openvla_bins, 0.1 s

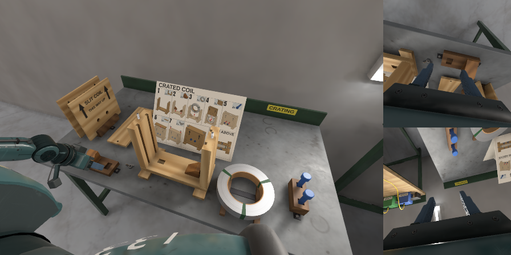R 448 71 352, 24 5 97, -94 -24 24, 60. L -378 141 671, 14 40 91, -94 -22 25, 65. Base. Head 19 43. Camera 679, 0 -73 -69

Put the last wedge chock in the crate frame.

128 128 128 128 128 128 139 115 121 139 128 128 128 151 128 128 128 128 128
